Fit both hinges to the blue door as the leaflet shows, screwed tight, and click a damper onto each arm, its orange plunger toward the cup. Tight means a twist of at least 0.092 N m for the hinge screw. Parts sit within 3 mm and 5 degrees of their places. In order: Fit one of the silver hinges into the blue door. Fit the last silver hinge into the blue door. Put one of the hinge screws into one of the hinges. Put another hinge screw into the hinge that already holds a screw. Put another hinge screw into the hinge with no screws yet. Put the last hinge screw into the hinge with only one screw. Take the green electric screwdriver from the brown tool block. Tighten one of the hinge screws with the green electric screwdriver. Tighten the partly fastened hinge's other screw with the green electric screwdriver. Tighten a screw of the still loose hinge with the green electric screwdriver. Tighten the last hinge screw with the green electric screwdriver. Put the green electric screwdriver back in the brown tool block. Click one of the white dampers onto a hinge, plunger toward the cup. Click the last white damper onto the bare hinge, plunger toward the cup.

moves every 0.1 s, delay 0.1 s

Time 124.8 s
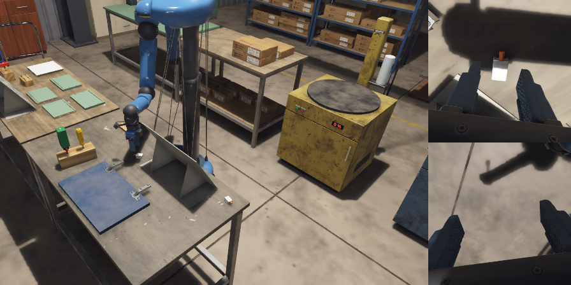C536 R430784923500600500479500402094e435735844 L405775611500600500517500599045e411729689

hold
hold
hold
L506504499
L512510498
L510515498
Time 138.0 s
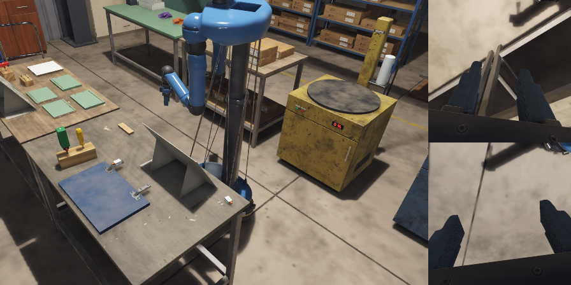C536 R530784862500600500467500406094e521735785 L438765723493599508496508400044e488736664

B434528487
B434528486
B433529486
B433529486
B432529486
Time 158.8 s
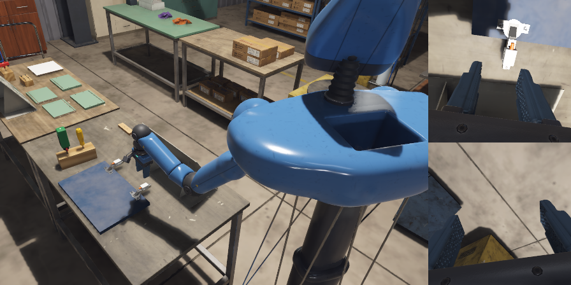C536 R728754515523597511407525475094e651736479 L432750531494600505432492573044e495717481

done
